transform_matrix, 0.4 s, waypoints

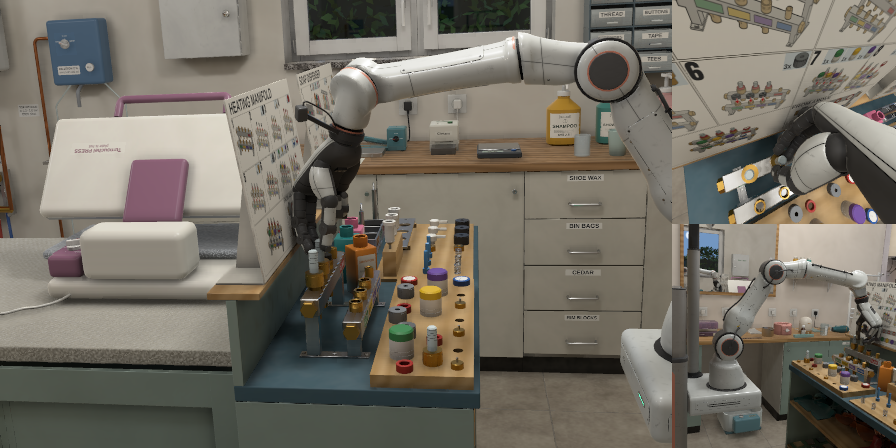R 734 -26 1040, -8 39 -92, 65 -67 -34, 16, tips 21 48 176, 34 85 177, 9 86 178, -14 56 89, -30 57 81. Base. Camera 450 1349 1435, 17 -95 -25, -98 -17 -5
matrix: 0.753 0.653 -0.078 0.734 0.625 -0.674 0.392 -0.026 0.204 -0.344 -0.916 1.040; gripper: 0.016; thumb: 0.021 0.048 0.176; index: 0.034 0.085 0.177; middle: 0.009 0.086 0.178; ring: -0.014 0.056 0.089; little: -0.030 0.057 0.081
base: 0.000 0.000 0.000

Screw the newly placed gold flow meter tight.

matrix: 0.756 0.651 -0.073 0.734 0.621 -0.677 0.394 -0.027 0.207 -0.343 -0.916 1.040; gripper: 0.000; thumb: 0.021 0.052 0.176; index: 0.034 0.081 0.178; middle: 0.009 0.082 0.178; ring: -0.014 0.057 0.094; little: -0.030 0.056 0.084
